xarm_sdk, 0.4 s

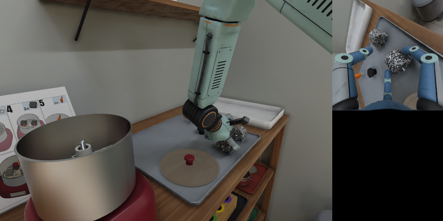R 317 -385 63, -13 -79 -60, 12 59 -80, 76, tips 0 -46 147, 40 23 146, -40 23 146. Base. Camera 166 258 385, 52 -79 -33, -84 -54 -2
arm.set_servo_cartesian([316.7, -385.2, 63.3, -127.0, 0.9, 170.1])
arm.set_gripper_position(453)
arm.move_thumb(0.0, -45.9, 146.6)
arm.move_index(39.5, 22.9, 146.5)
arm.move_middle(-39.6, 23.1, 146.3)
base.move(0.0, 0.0, 0.0)

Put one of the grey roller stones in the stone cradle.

arm.set_servo_cartesian([316.2, -384.3, 52.3, -127.1, 1.0, 170.1])
arm.set_gripper_position(441)
arm.move_thumb(0.0, -43.1, 146.6)
arm.move_index(37.2, 21.5, 146.5)
arm.move_middle(-37.2, 21.7, 146.3)
base.move(0.1, -0.1, 0.0)
